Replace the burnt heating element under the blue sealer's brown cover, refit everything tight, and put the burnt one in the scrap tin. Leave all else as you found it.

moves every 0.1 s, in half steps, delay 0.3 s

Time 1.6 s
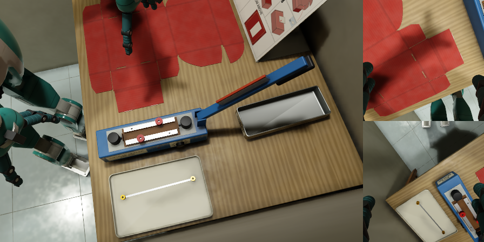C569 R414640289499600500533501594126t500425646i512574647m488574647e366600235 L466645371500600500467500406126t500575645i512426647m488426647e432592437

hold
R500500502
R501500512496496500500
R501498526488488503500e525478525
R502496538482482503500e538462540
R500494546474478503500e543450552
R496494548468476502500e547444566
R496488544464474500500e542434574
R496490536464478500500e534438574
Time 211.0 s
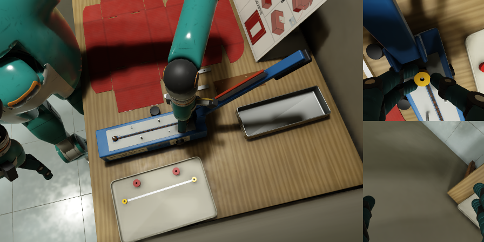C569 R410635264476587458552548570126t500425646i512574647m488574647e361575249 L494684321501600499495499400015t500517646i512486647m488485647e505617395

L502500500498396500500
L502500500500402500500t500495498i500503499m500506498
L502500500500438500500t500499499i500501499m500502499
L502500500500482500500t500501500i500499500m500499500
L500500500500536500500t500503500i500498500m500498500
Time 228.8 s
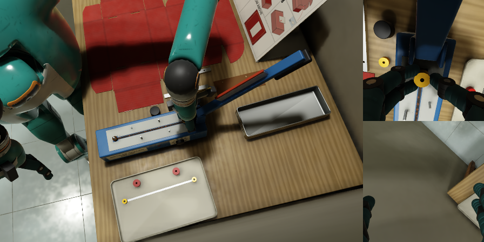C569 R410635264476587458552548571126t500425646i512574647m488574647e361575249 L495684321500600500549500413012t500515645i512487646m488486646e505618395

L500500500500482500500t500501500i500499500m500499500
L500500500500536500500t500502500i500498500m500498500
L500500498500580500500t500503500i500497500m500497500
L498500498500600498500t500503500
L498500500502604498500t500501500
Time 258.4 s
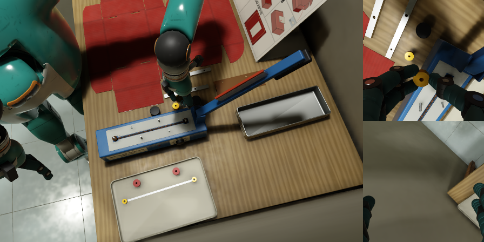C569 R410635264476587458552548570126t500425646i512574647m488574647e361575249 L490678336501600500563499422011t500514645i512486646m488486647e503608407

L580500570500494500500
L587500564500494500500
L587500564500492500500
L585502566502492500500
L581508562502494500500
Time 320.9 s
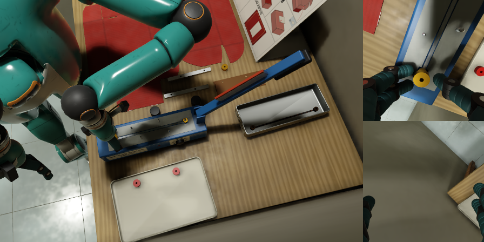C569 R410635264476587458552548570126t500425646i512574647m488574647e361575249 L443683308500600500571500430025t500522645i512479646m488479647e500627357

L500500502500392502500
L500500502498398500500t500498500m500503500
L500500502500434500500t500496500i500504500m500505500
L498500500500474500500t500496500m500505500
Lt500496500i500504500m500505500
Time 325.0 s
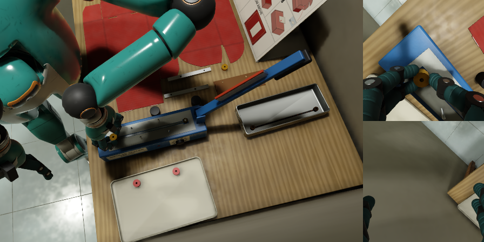C569 R410635264476587458552548570126t500425646i512574647m488574647e361575249 L443684309500600500557500582012t500515645i512486646m488486647e501613356

L498500500500394500500t500504500i500495500m500496500
L498498500500392500500t500505500i500495500m500494500
L498500500500392500500t500503500i500497500m500496500
L498500500500392500500m500498500
L498500498500392500500
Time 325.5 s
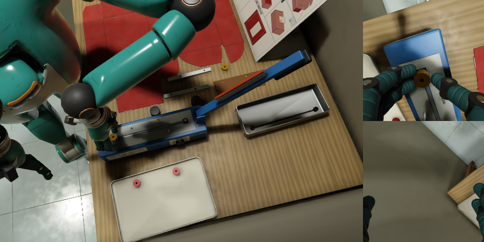C569 R410635264476587458552548570126t500425646i512574647m488574647e361575249 L443684309500600500501500600020t500519645i512482646m488482647e501614356

L498500498500390500500e498506500
L498500498498390502500
L500500498498390500500
L500502500500392500500
L500500498500392500500
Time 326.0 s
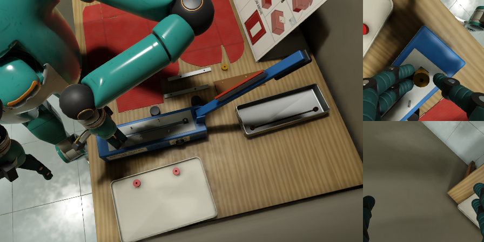C569 R410635264476587458552548570126t500425646i512574647m488574647e361575249 L442683309500600500416500554025t500521645i512480646m488479647e500617355

L500500496500392500500e502506500
L500500498500392500500
L502500498500392500500
L502500498498392500500
L502500498498392500500
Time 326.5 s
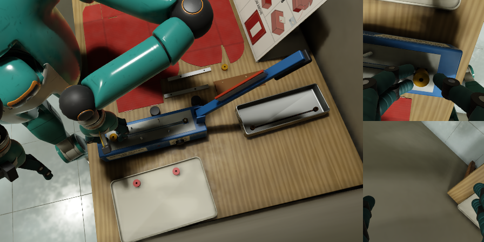C569 R410635264476587458552548570126t500425646i512574647m488574647e361575249 L442684308500600500410500457025t500521645i512480646m488479647e500620355

L502500500500392500500
L502500500500390502500
L502502500500390502500e500508504
L504500500500392500500
L502500502500392500500
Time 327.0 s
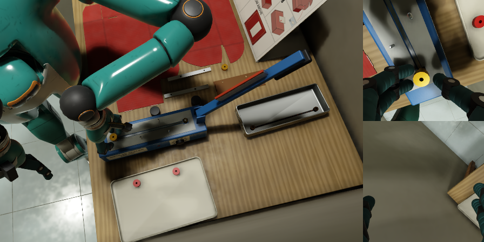C569 R410635264476587458552548570126t500425646i512574647m488574647e361575249 L443684308500600500488500401025t500521645i512480646m488479647e500624356

L500500502500392500500
L502500502500392500500
L502500502500392500500
L502500502500392500500m500501500
L500500502500392500500t500496499i500502500m500503499
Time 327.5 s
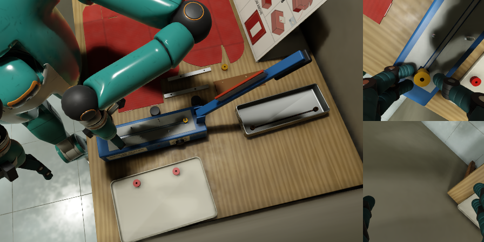C569 R410635264476587458552548570126t500425646i512574647m488574647e361575249 L443684308500600500578500438025t500521645i512480646m488479647e500627357

L500500502500398500500t500497500i500503500m500504500e498510502
L498500502500434500500t500496500i500504500m500505500
L500500500500472500500t500496500i500504500m500505500
Lt500496500i500504500m500505500
L500500500t500496500i500504500m500505500
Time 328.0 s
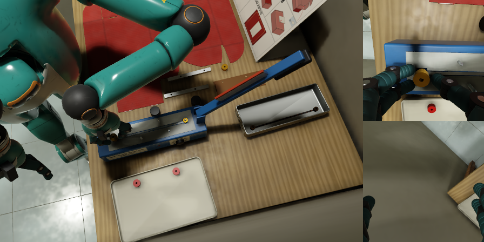C569 R410635264476587458552548570126t500425646i512574647m488574647e361575249 L444684309500600500596500528020t500519645i512482646m488482647e499631358

Lt500499500i500501500m500502500
Lt500495498i500504499m500504498
L500502500500508500500t500491496i500506497m500507496
L500502500500546500500t500490496i500507497m500508497
L500500498500586500500t500491497
L500500498500604500500
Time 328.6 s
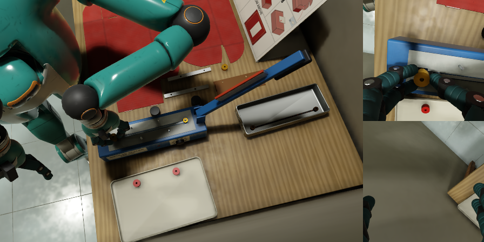C569 R410635264476587458552548570126t500425646i512574647m488574647e361575249 L444684309500600500595500531012t500515645i512485646m488486646e499631358

L500500498500608500500
L498500498500608500500
L498500498500608500500e504480494
L498500498500610500500
L498500498500610498500t500490496i500507498m500508497
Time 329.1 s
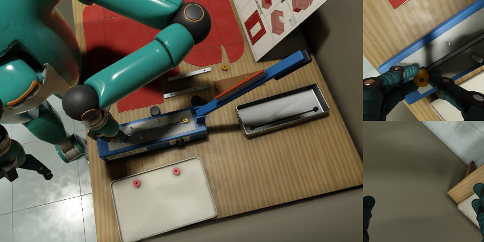C569 R410635264476587458552548570126t500425646i512574647m488574647e361575249 L444684308500600500583500444011t500515645i512486646m488487646e500628358

L498500500500608498500
L498500500500608500500
L498500500500608500500
L498500500500608500500
L498500500500608500500e500482496
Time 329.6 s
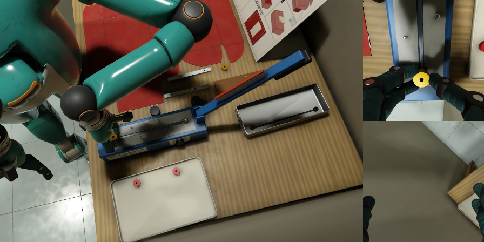C569 R410635264476587458552548570126t500425646i512574647m488574647e361575249 L443684308500600500507500400011t500514645i512486646m488487646e500625356

L498500500500608500500
L498500502500608500500
L498500502500610498500
L498500502500610498500
L498500502500608500500
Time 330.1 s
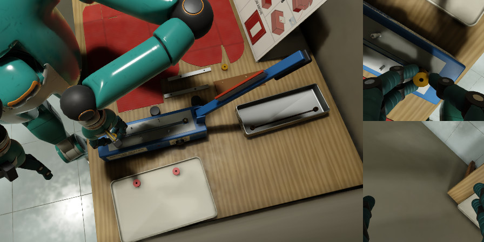C569 R410635264476587458552548570126t500425646i512574647m488574647e361575249 L443684308500600500419500441011t500514645i512486646m488487646e500621356

L500500502500608500500
L500500502500608500500e500482500
L500500502502608500500
L500500502502610500500
L502500500500610500500t500492497i500506498m500507498
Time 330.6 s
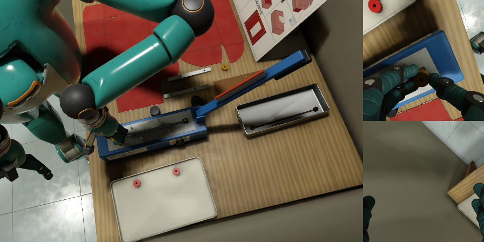C569 R410635264476587458552548570126t500425646i512574647m488574647e361575249 L443684309500600500412500547011t500514645i512486646m488486646e501617356

L502500500500608500500t500491496i500507497m500508497
L502500500500608500500t500492497i500506498m500507498
L502500500500608500500t500494498i500505499m500506498
L502500500500610498500e500484498
L500500500500602498500t500495498i500503499m500504499
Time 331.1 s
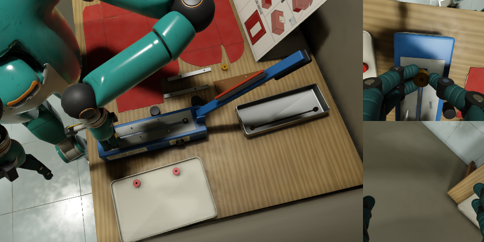C569 R410635264476587458552548570126t500425646i512574647m488574647e361575249 L443684309500600500493500600011t500514645i512486646m488486647e501615356

L500500500500566500500t500498499i500501499m500502499
L500500500500520500500t500501500i500499500m500499500
L498500500500462500500t500502500i500498500m500498500
L498500500500416500500t500503500i500497500m500497500
L498500500500394502500t500504500i500496500m500496500
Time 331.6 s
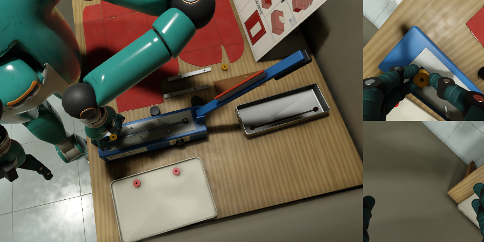C569 R410635264476587458552548570126t500425646i512574647m488574647e361575249 L443684309500600500558500581013t500515645i512485646m488486647e501613356

L498500500500392502500t500505500i500495500m500495500
L498500500500390500500t500503500i500497500e500506498
L498500498500390500500m500498500
L498500498500392500500
L498500498500392500500
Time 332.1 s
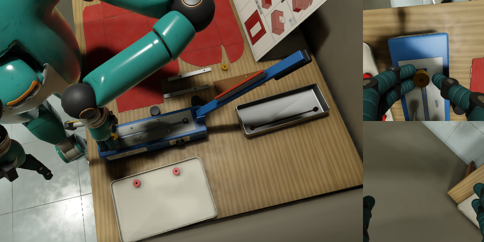C569 R410635264476587458552548570126t500425646i512574647m488574647e361575249 L443684309500600500481500598024t500521646i512480647m488480647e501615356

L498500500500392500500
L498500498498390500500e500508500
L500500498498390500500
L500500498500392502500
L502500498500392502500
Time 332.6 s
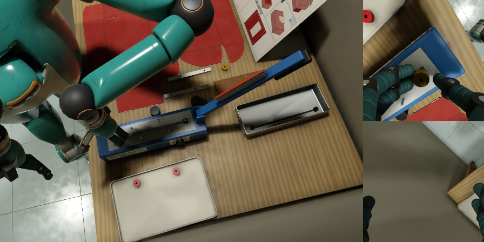C569 R410635264476587458552548570126t500425646i512574647m488574647e361575249 L442684309500600500407500536025t500521646i512480647m488479647e500618355

L502500498500392500500
L502500498500392500500e498508500
L502502498500390500500
L502500498500390500500
L502500500500392500500
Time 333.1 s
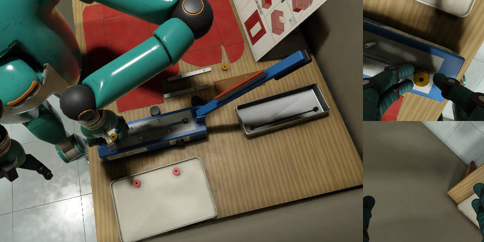C569 R410635264476587458552548570126t500425646i512574647m488574647e361575249 L443684308500600500420500440025t500521646i512480647m488479647e500621356

L502500500500392500500
L502502500500392500500
L502500500498392500500e500506502
L502500502500392500500
L502500502500392500500
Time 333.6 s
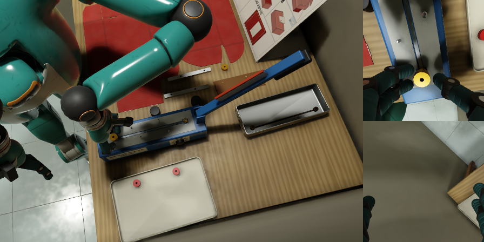C569 R410635264476587458552548570126t500425646i512574647m488574647e361575249 L443684308500600500509500400025t500521646i512480647m488479647e500624357

L502500502500392500500
L502500502500390500500
L500500502500390500500t500499500i500501500m500502500
L500500502498392500500t500496499i500503499m500504499
L500500502498400500500t500496500i500503500
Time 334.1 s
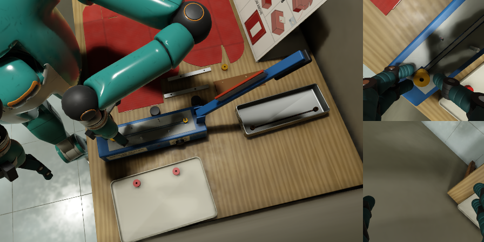C569 R410635264476587458552548570126t500425646i512574647m488574647e361575249 L444684308500600500589500454025t500521646i512480647m488479647e500628357

L500500502500436500500t500495500i500505500m500506500e500504502
L498500502500472502500t500496500
Lt500495500i500505500m500505500
Lt500499500i500501500m500501500
Lt500495498i500503499m500504498
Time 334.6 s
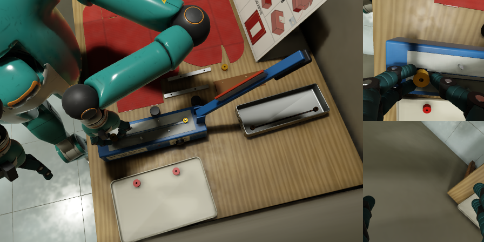C569 R410635264476587458552548570126t500425646i512574647m488574647e361575249 L444684309500600500594500533015t500516645i512484647m488484647e499631358

Lt500491496i500506497m500507497
L500500500500508500500t500489495i500508497m500509496
L500500498500544498500t500490496m500508497
L500500498500586498500t500490496m500509497
L500500498500606500500
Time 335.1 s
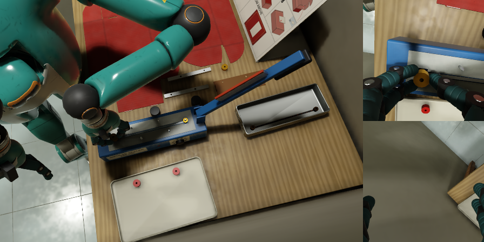C569 R410635264476587458552548570126t500425646i512574647m488574647e361575249 L444684309500600500595500531012t500515645i512486646m488486646e499631359

L500500498502608500500
L498500498500608500500
L498500498500608500500e502480494
L498500498500608498500
L498500498500610498500
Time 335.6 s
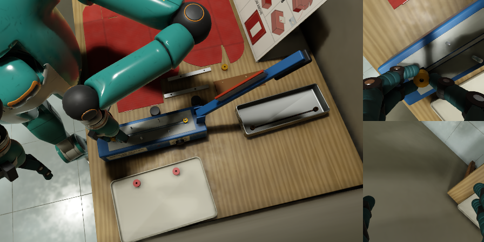C569 R410635264476587458552548570126t500425646i512574647m488574647e361575249 L444684308500600500583500444011t500515645i512487646m488487646e500628358

L498500498500610500500
L496500500500608500500
L496500500500608500500
L496500500500608500500
L496500500500608500500e500482496
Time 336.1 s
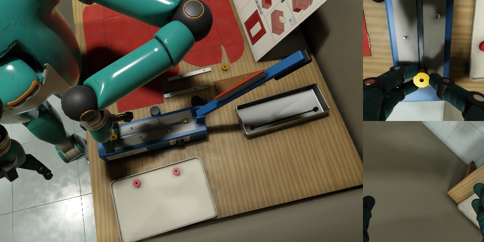C569 R410635264476587458552548570126t500425646i512574647m488574647e361575249 L443684308500600500496500400011t500514645i512486646m488487646e500624356

L496500502500608498500
L498500502500608498500
L498500502500610500500
L498500502502610500500
L498500502500608500500
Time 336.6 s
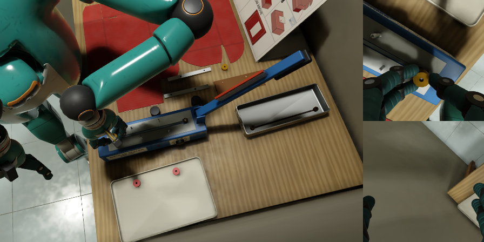C569 R410635264476587458552548570126t500425646i512574647m488574647e361575249 L443684308500600500419500441011t500514645i512486646m488486646e500621356

L500500502500608500500
L500500502500610500500
L500500502500610500500e502482498
L502500502500608500500
L502500502500608500500
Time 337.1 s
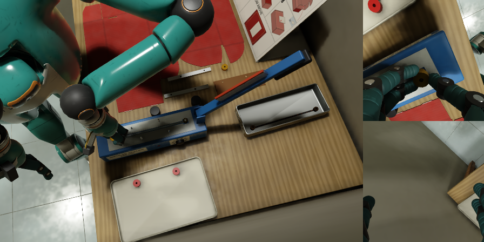C569 R410635264476587458552548570126t500425646i512574647m488574647e361575249 L442684309500600500407500538011t500514645i512486646m488486646e500619356

L502498500500608498500
L502500500500608498500
L502500500502608500500
L502500500502610500500
L502500498500604500500t500493497i500505498m500506498e498484498
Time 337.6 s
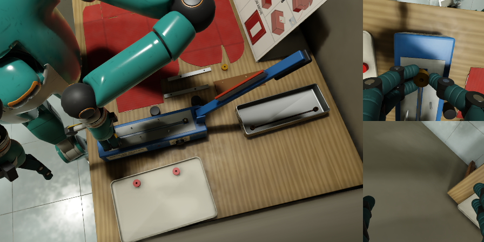C569 R410635264476587458552548570126t500425646i512574647m488574647e361575249 L443684309500600500483500599011t500514645i512486646m488486646e501615356

L500500498500566500500t500498499i500502499m500502499
L500500500500518500500t500501500i500499500m500499500
L498500500500462500500t500502500i500498500m500498500
L498500500500416500500t500503500i500496500m500496500
L498500500500396500500t500503500i500495500m500496500
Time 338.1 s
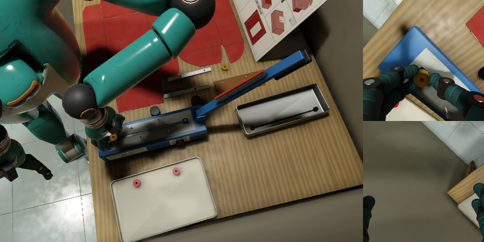C569 R410635264476587458552548570126t500425646i512574647m488574647e361575249 L443684309500600500558500582013t500516645i512486646m488486646e501612356

L498500500500392500500t500504500i500495500m500495500
L498500500500390500500m500497500
L498500500500390500500
L498500498498390500500e500506500
L498500498498392500500
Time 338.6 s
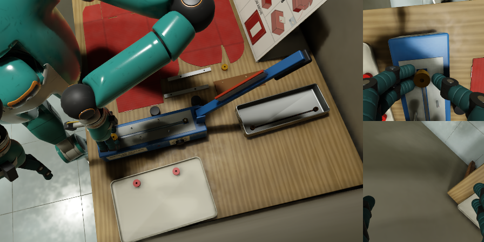C569 R410635264476587458552548570126t500425646i512574647m488574647e361575249 L443684309500600500472500596024t500521645i512480646m488480647e501615355

L498500500500392500500
L498500498500392502500
L500500498500390502500
L502500498500392500500
L500500498500392500500e498506500
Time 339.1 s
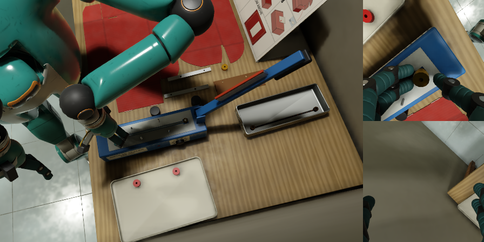C569 R410635264476587458552548570126t500425646i512574647m488574647e361575249 L442684309500600500407500536025t500522645i512479646m488479647e500617355

L500500498500392500500
L502500498500392500500
L502502498500390500500
L502500498498392500500
L502500498498392500500
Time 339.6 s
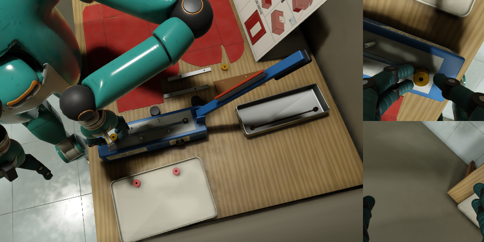C569 R410635264476587458552548570126t500425646i512574647m488574647e361575249 L442684308500600500426500432025t500522645i512479646m488479647e500621356

L502500500500392500500e500508502
L502500502500390500500
L502500500500390500500
L502500500500392502500
L502500502500392502500
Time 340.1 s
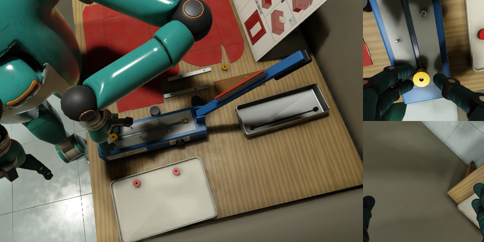C569 R410635264476587458552548570126t500425646i512574647m488574647e361575249 L443684308500600500509500400025t500522645i512479646m488479647e500624356

L502500502500392500500
L502500502500390500500e500510502
L502500502500390500500t500498500i500502500m500502500
L500500502500392500500t500497499m500503499
L500500502500400500500t500497500m500503500
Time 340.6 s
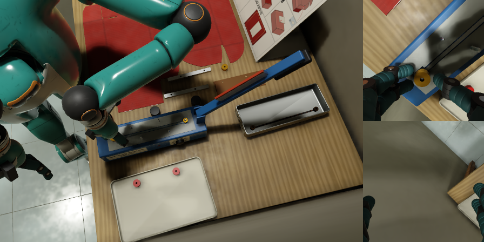C569 R410635264476587458552548570126t500425646i512574647m488574647e361575249 L444684308500600500593500464025t500522645i512479646m488479647e500629358

L500500502500434500500t500496500i500504500m500505500
L498500502500474500500
L498500500500494500500t500496500i500504500m500505500
L500500500t500496500i500504500m500502500
Lt500501500i500501500m500499500
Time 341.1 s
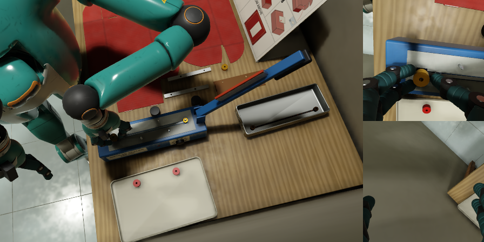C569 R410635264476587458552548570126t500425646i512574647m488574647e361575249 L444684309500600500595500532018t500517645i512482646m488484647e499632358

Lt500497498i500502499m500503498
L500500500500508500500t500492497i500505498m500508497
L500500500500546500500t500488496i500508497m500510497
L500500498500586500500t500489496
L500500498500604500500t500489496i500508498m500509497e504478496
L500500498500608500500m500510496
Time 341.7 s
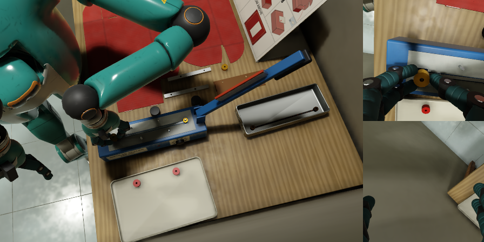C569 R410635264476587458552548570126t500425646i512574647m488574647e361575249 L444684309500600500596500527013t500515645i512485646m488486646e499631358

L498500498500608500500t500489495i500508497
L498500498500608498500t500488495
L498500498500610498500t500487494m500510496
L498500498500608500500t500486494i500509497m500511496
L498500498500608500500t500485493i500510496m500512495
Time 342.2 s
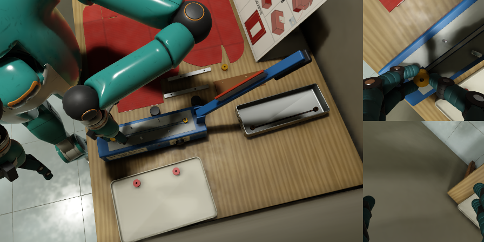C569 R410635264476587458552548570126t500425646i512574647m488574647e361575249 L444684308500600500577500436011t500514645i512487646m488487646e500627357

L498500500500608500500e500482494
L496500500500608500500
L496500500500610500500
L496498500500610498500
L498498502500610498500
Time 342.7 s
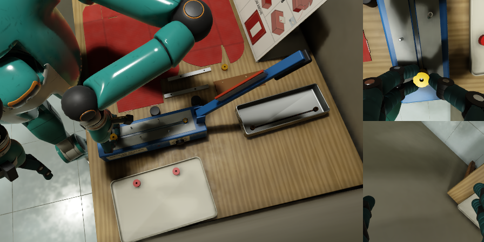C569 R410635264476587458552548570126t500425646i512574647m488574647e361575249 L443684308500600500487500401010t500514645i512487646m488487646e500623356

L498500502500608500500
L498500502500608500500e500482500
L498500502500608500500
L498500502500610500500
L500500502502610500500
